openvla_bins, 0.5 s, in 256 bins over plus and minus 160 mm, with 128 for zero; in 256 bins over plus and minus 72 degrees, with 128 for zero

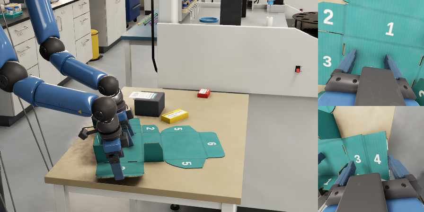R -127 189 1419, 15 81 56, 6 56 -83, 94. L -111 123 1679, 32 88 36, 4 37 -93, 80. Base. Camera 746, -1 -93 -37

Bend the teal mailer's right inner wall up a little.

125 96 144 129 133 122 255 128 128 129 128 128 128 217 128 128 128
